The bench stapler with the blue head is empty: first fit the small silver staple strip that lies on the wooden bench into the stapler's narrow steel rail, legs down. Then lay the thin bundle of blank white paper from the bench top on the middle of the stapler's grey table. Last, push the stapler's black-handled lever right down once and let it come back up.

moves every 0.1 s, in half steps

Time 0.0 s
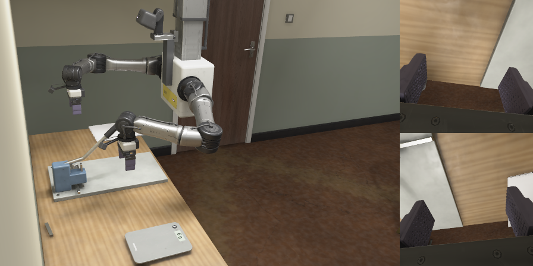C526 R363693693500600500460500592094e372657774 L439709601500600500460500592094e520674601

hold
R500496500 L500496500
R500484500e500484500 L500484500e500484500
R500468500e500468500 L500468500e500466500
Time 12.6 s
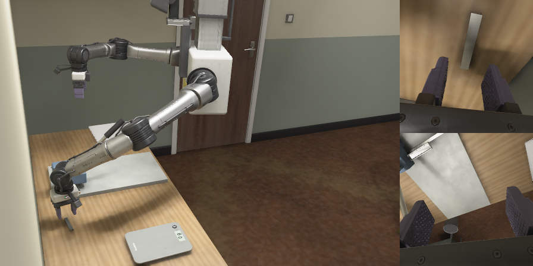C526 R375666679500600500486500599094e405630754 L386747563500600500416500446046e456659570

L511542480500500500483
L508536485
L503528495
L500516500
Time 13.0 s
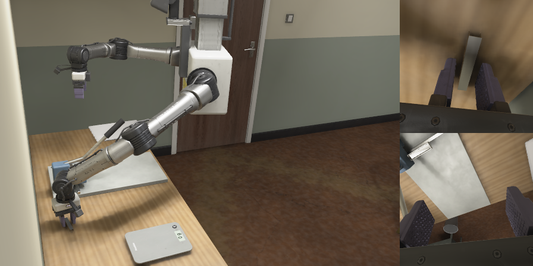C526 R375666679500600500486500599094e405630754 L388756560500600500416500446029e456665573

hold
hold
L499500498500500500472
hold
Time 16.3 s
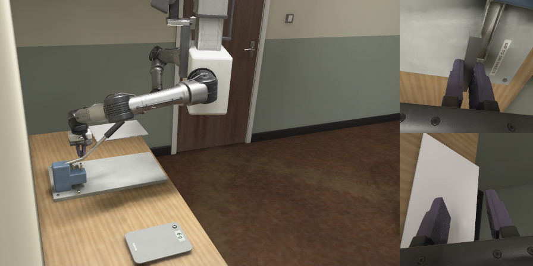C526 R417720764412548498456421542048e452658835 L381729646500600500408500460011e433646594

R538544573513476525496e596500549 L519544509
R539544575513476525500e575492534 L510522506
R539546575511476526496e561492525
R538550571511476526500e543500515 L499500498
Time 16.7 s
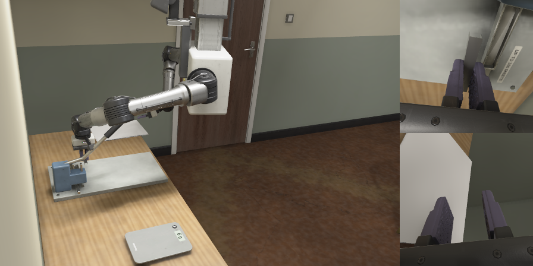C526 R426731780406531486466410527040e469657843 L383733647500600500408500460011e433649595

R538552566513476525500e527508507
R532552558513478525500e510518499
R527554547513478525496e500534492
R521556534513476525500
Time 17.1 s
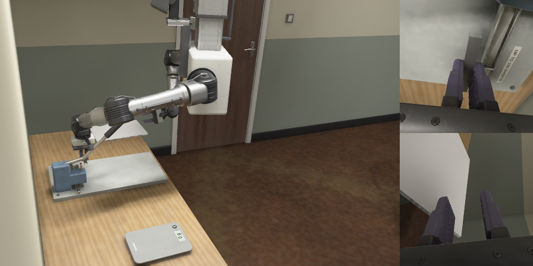C526 R433743792405515471481403512036e473661843 L383733647500600500408500460011e433649595

R516558523511478524500
R509556512510480522500
R505552503512480522500
R502540499509486516500
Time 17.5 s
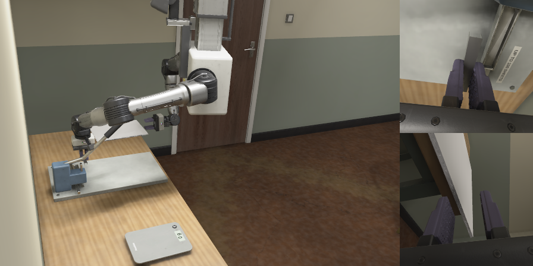C526 R435754795410502457496400502036e469674837 L383733647500600500408500460011e433649595

R500526500505492511500
R500512500503496505500
R500504500
hold
hold
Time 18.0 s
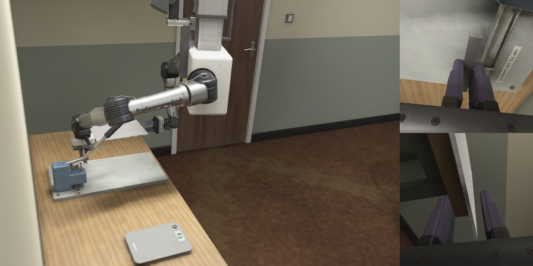C526 R435757794411500454500400500036e468678835 L383733647500600500408500460011e433649595

hold
hold
R499500502
hold
hold
R498500501
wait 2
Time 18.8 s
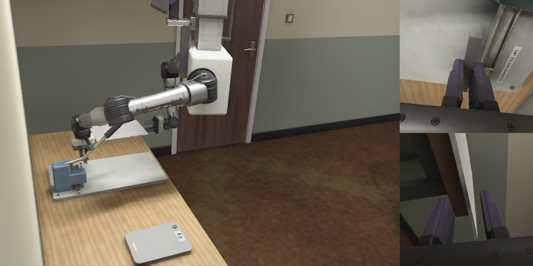C526 R435757795411500455500400500036e468678835 L383733647500600500408500460011e433649595

L488506487
L476514471
L469524461
L471528462
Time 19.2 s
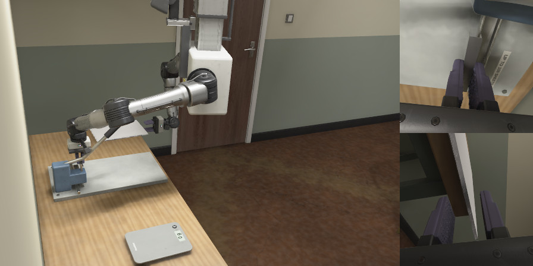C526 R435757795411500455500400500036e468678835 L378736642500600500408500460011e434651595

L483526476
L494522491
L498518499
L500514500
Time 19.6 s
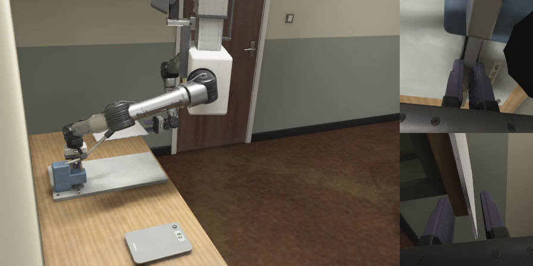C526 R435757795411500455500400500036e468678835 L376741639500600500408500460011e434655596

L500508500
hold
hold
R488500495 L500502500500500500513
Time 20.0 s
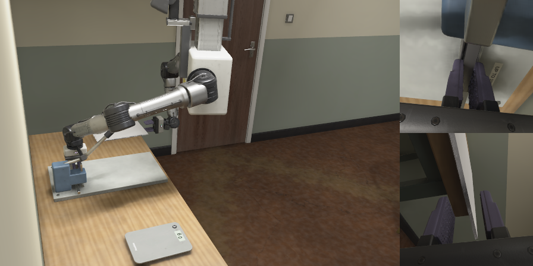C526 R435757795411500455500400500036e468678835 L376742639500600500408500460011e434656596

R476500488
R464500483
R459500480
R462498481
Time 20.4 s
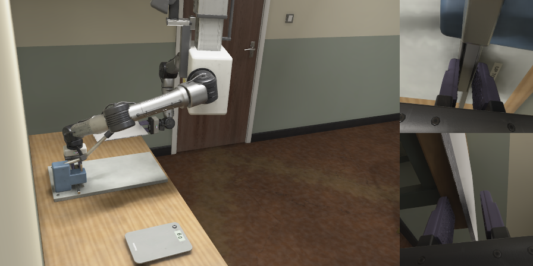C526 R427757791411500455500400500036e466678834 L376742639500600500408500460024e434656596

R474500486
R488500495
hold
hold
R502500499500500500464
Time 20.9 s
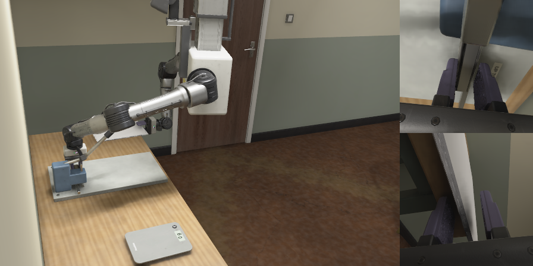C526 R424757790411500455500400500036e465678833 L376742639500600500408500460024e434656596

hold
hold
R501500502
hold
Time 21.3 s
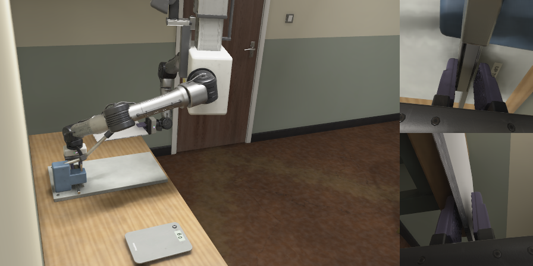C526 R424757789411500455500400500012e465678833 L376742639500600500408500460024e434656596

hold
hold
hold
R500496500 L502498501
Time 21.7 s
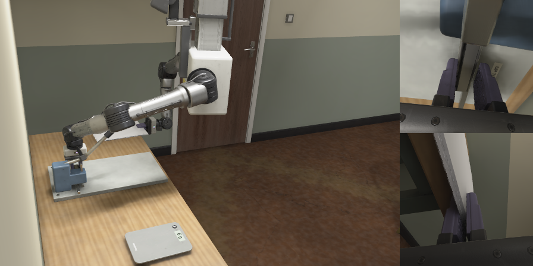C526 R424757790411500455500400500006e465678833 L376742639500600500408500460024e434656596

R502480499 L502482501
R503460497e502466516 L500460500500502500497e499470490
R508442477e505460519 L501436504500512500500e500454484
R516436450e507470517 L506422509500524500496e506450482
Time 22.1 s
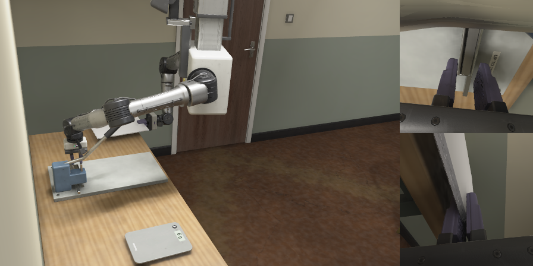C526 R426747786411502455498400499006e466672837 L377731640500600500406500466024e434650594

R529458424499502502500 L511424511500532500500e507454480
R539486407 L514430513500534500500e506458484
R541498398 L512434515499536498500e504458491
R539498398497500505500 L512434515499538498496
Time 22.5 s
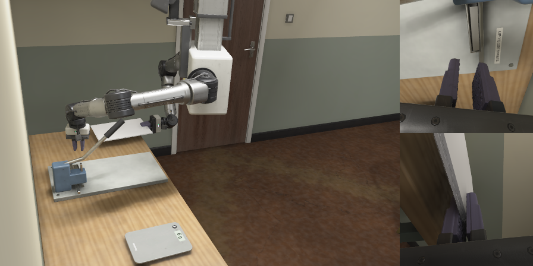C526 R434744766410502456498400499006e464676834 L380716643500600500400500493017e435640591

R540498402 L512436515500538500500
R542500400499500502500 L514436513502536499500
R542500400499500502500e487568445 L512436513499536498500
R539498398e488570439 L510436516500538500496
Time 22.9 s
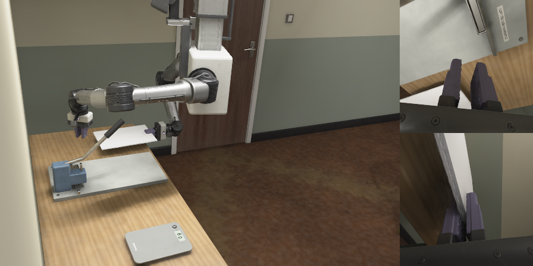C526 R443744744410501457499400500006e462690824 L383702646500600500402500521013e436633589

R540498400499500502500e497570435 L512438515500538500500
R542500400499502502500e502570429 L514438513500536500500
R543500399e506570424 L517438510500536500500
R541498398497500503500e510566421 L522442504499536498497
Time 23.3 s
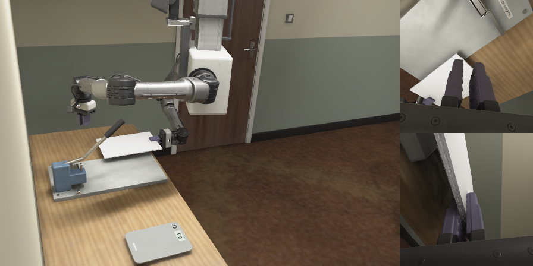C526 R451744721409501459500400500006e462705809 L386688648499600500412500548009e438626587

R540498400e515562417 L527448499499538498500
R540500400499500502500e520558412 L533454493500538500500
R542500400e523554409 L541462483500536500500
R542498400499502502500e527548406 L547468475500536500500
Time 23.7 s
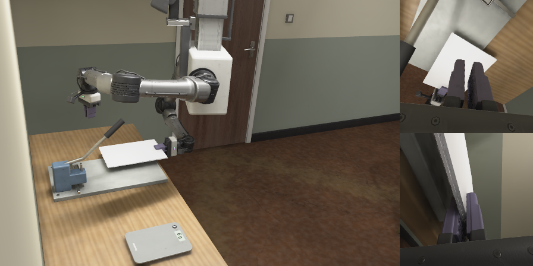C526 R460745699409500459500400500006e466718790 L394678646499600500429500571009e442620582

R540498400e530542405 L555476467499536498500
R539502405e533534408 L559480459499536498500
R533516423e531526421 L563486456500536500500
R524528444e527518439 L561492457500532500500
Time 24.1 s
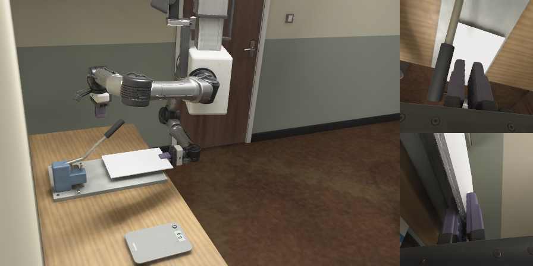C526 R467747680408500460500400500006e473726771 L407674636499600500451500587009e453619572

R513532470e519510462 L547494467499524498500
R504528491e511504480 L529496478499518498500
R498516501e504502493 L514498490
Re501502498
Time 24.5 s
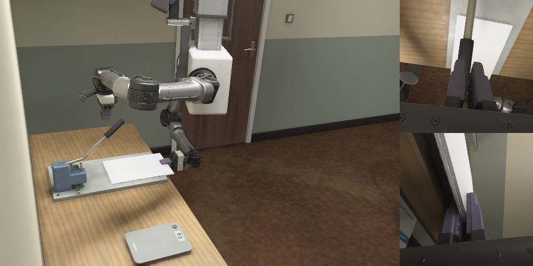C526 R468752678408499460500400500006e475727766 L413674632500600500461500592009e460619566

R500500500500502500500
hold
hold
R500500500500500500512
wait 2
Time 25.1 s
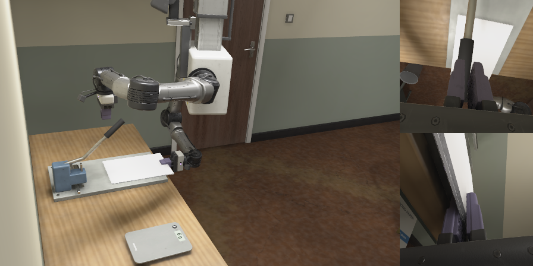C526 R468752678408500461500400500006e476727765 L413674632500600500461500592009e460619566

hold
hold
hold
R502502501
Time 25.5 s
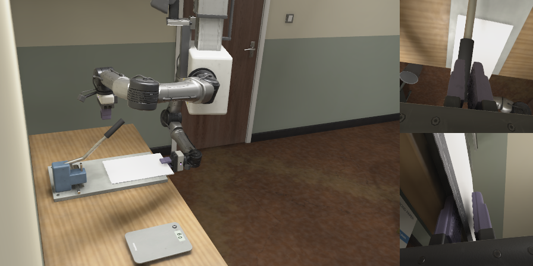C526 R469752678408500461500400500018e476727765 L413674632500600500461500592009e460619566

R517500508
R531500515501500498500
R542498518502500493500
R544492517505500488500e520502511
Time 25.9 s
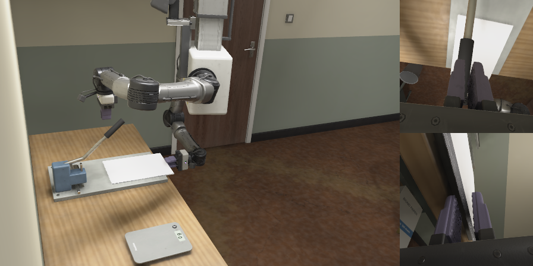C526 R476751681408504461497400499018e479728767 L413674632500600500461500592009e460619566

R527488507509500479500
R506486498511500472500
R497484495513500472500
R494484493512500474500
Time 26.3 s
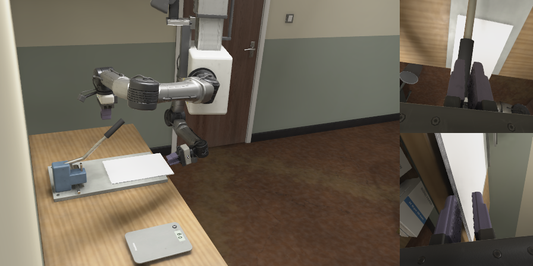C526 R477748680411525462477403490018e481728770 L413674632500600500461500592009e460619566

R480490487508500483500
R462496481
R453498477501500498500e469496485
R451500478e467496484
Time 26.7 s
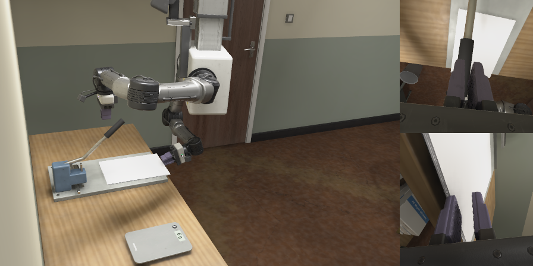C526 R471747677413531463471405488018e477727769 L413674632500600500461500592009e460619566

R451500478e472494487
R451500480e474494488
R458500482e478494489
R467500486e483496490
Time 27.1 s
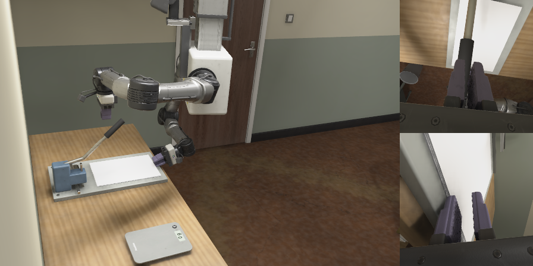C526 R460747672413532463471405488018e471726766 L413673632500600500461500592009e460619566

R483500492
hold
R500500500
hold
R502498501 L500504500
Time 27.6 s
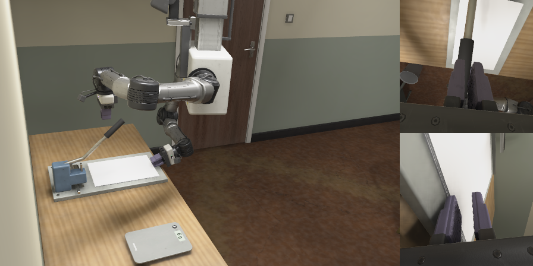C526 R458747672413532463471405488018e470726765 L413674632500600500461500592009e460619566

R517494508 L502518501
R538488517500500500525 L507534502
R561476527 L514552505
R575464534500500500540e535508515 L519560507
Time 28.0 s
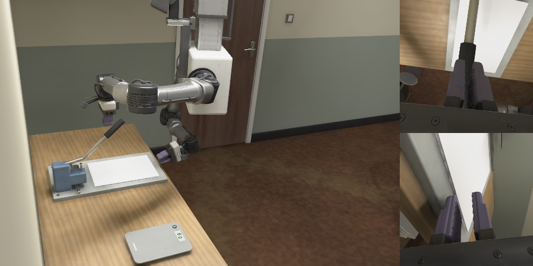C526 R468743676413532462471405488018e474727768 L415682633500600500461501592009e459623565

R578456535501502502540e537506513 L523562510e496522499
R570454531499500502540e550508516 L528560513
R556462522498500501540e548506516 L528560513
R538476517500500500540e543504515 L528562513
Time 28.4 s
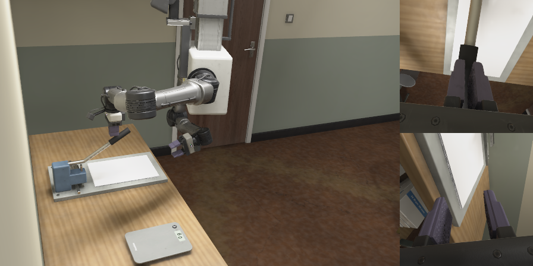C526 R481735682413531463471405488044e484728771 L420694635500600500461500592009e458628566

R519488507500500500540 L523558510
R505498503500500500540 L519554507
R500500500500500500532 L514548505
L511544503
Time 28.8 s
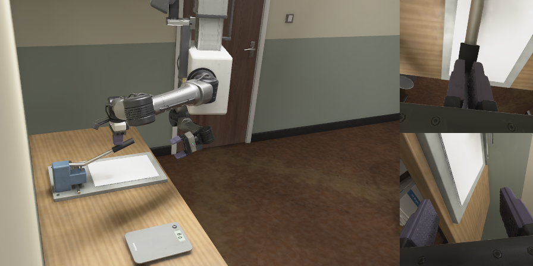C526 R483734683413531463471405488084e487729772 L424707637500600500461500592009e457634566

L509538504
L509534502
L509536502
L509538502
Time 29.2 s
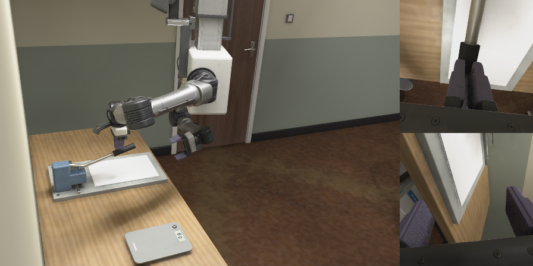C526 R483734682413531462471405488094e487728772 L425712638500600500461500592009e456638567

L509538502
L509538502e493516506
L506534500e493512506
L506528500e497512503
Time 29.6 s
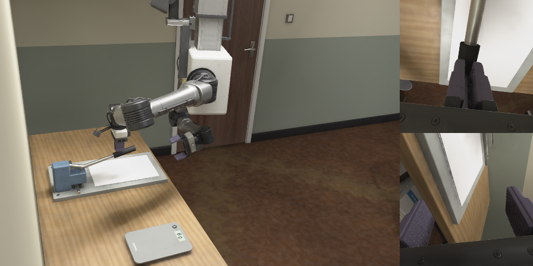C526 R483734682413531462471405488094e487729772 L425714638500600501461499592009e455639567

L506526500498500501500e497512503
Le497512503
hold
hold
hold
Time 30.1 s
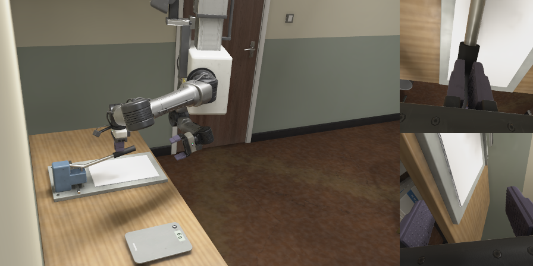C526 R483734682413531462471405488094e487728772 L425714638501600501461499592009e455639567

R507498502
R509498504
hold
hold
L506522500
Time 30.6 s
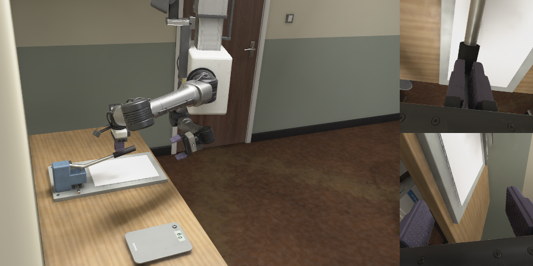C526 R484734682413531462471405488094e488729772 L425714638501600501461499592009e455639567

L504506499
L501484496
L497462495
L490446492e507462494
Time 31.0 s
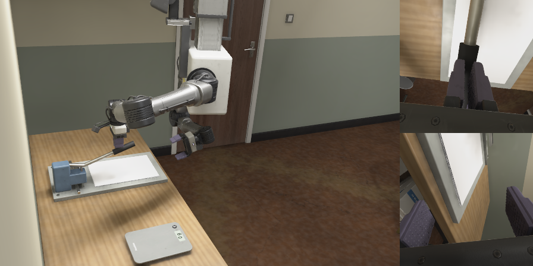C526 R484734683413531462471405488094e488729772 L425709637501600501461499592009e456636566

Re502500499 L485434490
L478426487
L471428485
L465426485500500500509
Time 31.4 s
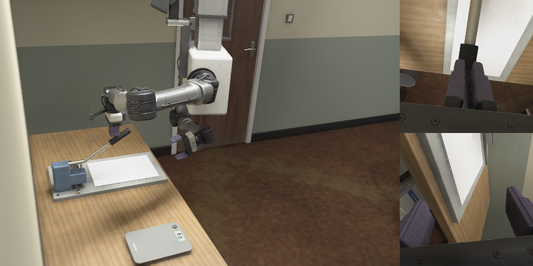C526 R484733683413531462471405488094e488729772 L420692635500600500461500592009e458628565

L460420482e503456505
L458410482500500500540
L465406485500500500540
L474410488500500500540
